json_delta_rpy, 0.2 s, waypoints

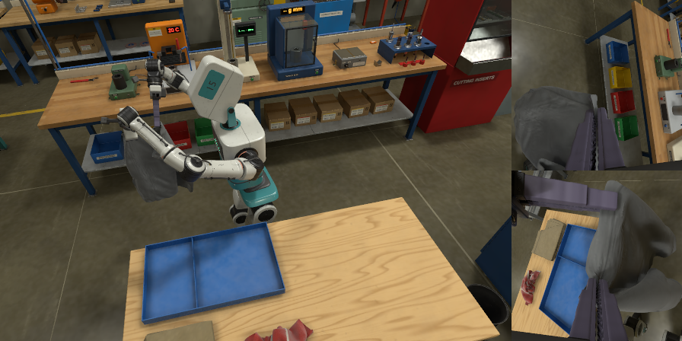R 400 -57 544, 23 57 -79, 7 -82 -57, 4. L 526 -43 543, 18 -67 -72, -6 -74 67, 4. Base. Camera 338 1209 1386, -21 -68 -70, -94 34 -4

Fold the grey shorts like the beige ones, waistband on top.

{"right": {"position": {"x": -1.5, "y": 0.0, "z": 0.9}, "rotation": {"roll": 0.0, "pitch": 0.1, "yaw": -0.1}, "grip": 0.00}, "left": {"position": {"x": -1.2, "y": 0.1, "z": 1.0}, "rotation": {"roll": -0.1, "pitch": -0.3, "yaw": -0.1}, "grip": 0.02}, "base": {"forward": 51.2, "left": 0.0, "turn_left": 0.0}}
